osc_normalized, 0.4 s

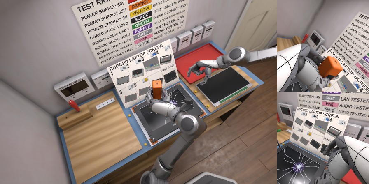R 689 -159 985, -12 49 -86, 97 23 0, 46, tips 12 8 133, 17 93 134, 6 47 80, -11 43 71. L 682 93 1081, 86 -40 -33, -42 -91 1, 35, tips 14 -24 134, 25 -75 135, 7 -76 136, -12 -77 131. Base. Camera 335 300 1726, 51 -17 -85, -46 -88 -10

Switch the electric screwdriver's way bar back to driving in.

[-0.021, 0.314, 0.086, 0.319, 0.120, -0.257, 0.12, 0.000, 0.000, 0.000, 0.000, 0.000, 0.000, 0.000, 0.000, 0.000, 0.000, 0.000, 0.000, 0.000, 0.000, 0.000, 0.000, 0.000, 0.000, 0.60, 0.000, 0.000, 0.000, 0.000, 0.000, 0.000, 0.000, 0.000, 0.000, 0.000, 0.000, 0.000, 0.000, 0.000, 0.000]
